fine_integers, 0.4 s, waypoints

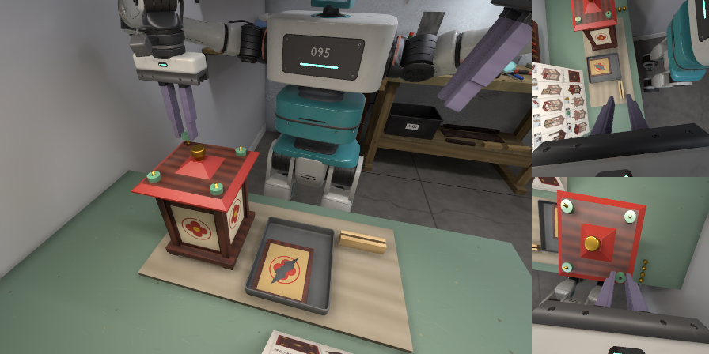R 436 -232 280, -1 0 -100, 11 -99 0, 23. L 374 258 409, 3 -31 -95, -99 -11 0, 28. Base. Camera 840 122 552, -73 -28 -62, -37 93 1
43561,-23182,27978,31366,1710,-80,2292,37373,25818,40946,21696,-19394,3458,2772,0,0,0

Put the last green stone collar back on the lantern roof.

43558,-23167,27027,31374,1710,-38,1692,37388,25811,40932,21696,-19395,3458,2772,0,0,-2
